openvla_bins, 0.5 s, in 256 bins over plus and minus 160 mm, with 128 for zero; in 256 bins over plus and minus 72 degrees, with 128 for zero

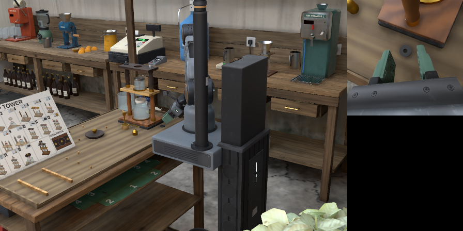R -38 16 2213, -69 65 32, 12 -34 93, 42. Base. Camera 833, -4 -94 -34

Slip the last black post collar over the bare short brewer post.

119 137 132 128 128 128 113 128 128 128
